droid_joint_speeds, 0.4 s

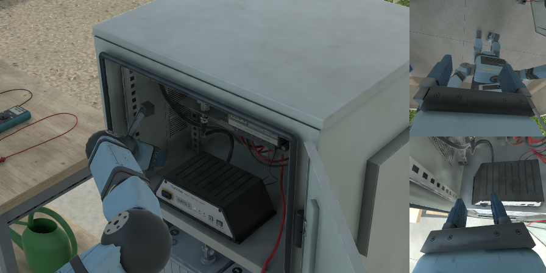R joints 120 16 -117 87 63 -49 -102, 758 -27 170, 81 15 -56, 18 -98 0, 49. L joints 169 19 -138 66 -24 116 -150, 452 237 569, 0 0 -100, 0 -100 0, 94. Torso joints 462. Camera -56 -971 1020, 61 58 -55, 68 -73 -3

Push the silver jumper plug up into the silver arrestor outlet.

[0.06, 0.07, 0.00, 0.14, 0.05, 0.00, -0.02, 0.48, 0.00, 0.00, 0.00, 0.00, 0.00, 0.00, 0.00, 0.00, 0.000]
